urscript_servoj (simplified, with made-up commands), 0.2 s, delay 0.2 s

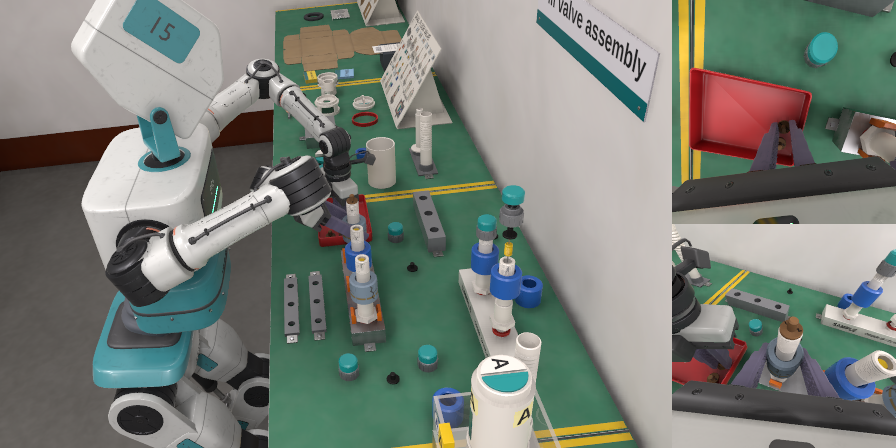R joints 112 -7 -110 113 -126 78 -62, 437 113 126, 72 17 -67, 23 -97 0, 55. L joints 103 56 -116 116 90 -74 79, 406 253 25, 0 0 -100, 36 -93 0, 20. Torso joints 288. Base. Camera 393 -1103 994, 0 82 -57, 99 -5 -8
right: servoj([1.9472, -0.1282, -1.9217, 1.9673, -2.1906, 1.3635, -1.0897])
right: rq_move(144)
left: servoj([1.8062, 0.9750, -2.0195, 2.0204, 1.5795, -1.2832, 1.3796])
left: rq_move(215)
set_torso([0.288])
set_base([0.000, 0.000, 0.0000])

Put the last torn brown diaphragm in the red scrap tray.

right: rq_move(163)
left: servoj([1.8321, 0.9826, -2.0003, 2.0275, 1.6074, -1.3155, 1.3742])
set_base([0.000, 0.000, 0.0004])
